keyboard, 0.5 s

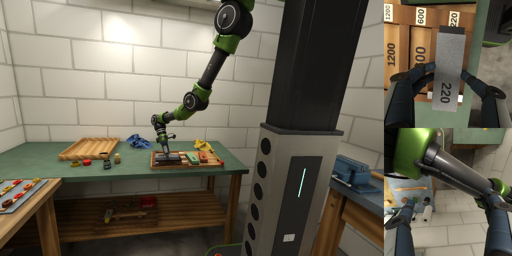R 683 -307 1000, 5 99 9, -28 -7 96, 126, tips 0 -75 146, 12 74 147, -12 74 147. L -133 446 1052, 24 97 9, 22 3 -98, 44, tips 0 30 145, 12 -31 146, -12 -31 146. Base. Camera 1282, 1 23 97, 100 -6 0

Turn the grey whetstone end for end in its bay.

L> a8 r13 w6 i2 q18 j1 x15
